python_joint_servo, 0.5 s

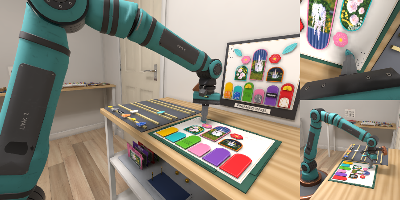R joints 46 14 98 0 68 -44, 554 -516 20, 0 0 -100, 3 100 0, 0. Base. Camera -111 -457 249, 93 29 -23, 30 -96 1
arm.servo_j([0.809, 0.236, 1.706, 0.005, 1.195, -0.776])
arm.gripper.move(0.000)
base.move(0.000, 0.000, 0.000)

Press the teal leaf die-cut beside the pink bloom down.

arm.servo_j([0.795, 0.217, 1.703, 0.003, 1.219, -0.735])
